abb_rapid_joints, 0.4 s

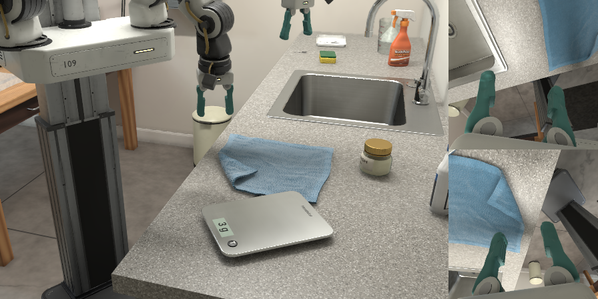R joints -37 47 -7 85 12 50 55, 455 87 168, -6 5 -100, -50 -87 -1, 47. L joints 33 19 -3 107 1 54 -36, 386 407 280, 0 0 -100, 0 -100 0, 72. Torso joints 845. Camera 1234 -520 538, -70 57 -43, 63 78 0
T_ROB_R: MoveAbsJ [-36.9,47.2,-6.5,84.7,11.6,50.2,54.8], vmax, fine, tool0;
T_ROB_R: g_MoveTo 47.0;
T_ROB_L: MoveAbsJ [32.6,19.0,-2.7,106.5,1.1,54.4,-35.8], vmax, fine, tool0;
T_ROB_L: g_MoveTo 72.0;
Set_torso [845.0];

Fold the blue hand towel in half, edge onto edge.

T_ROB_R: MoveAbsJ [-37.9,57.6,-7.9,72.6,17.3,51.4,69.8], vmax, fine, tool0;
T_ROB_R: g_MoveTo 38.0;
T_ROB_L: MoveAbsJ [32.6,19.1,-2.7,106.5,1.1,54.4,-35.8], vmax, fine, tool0;
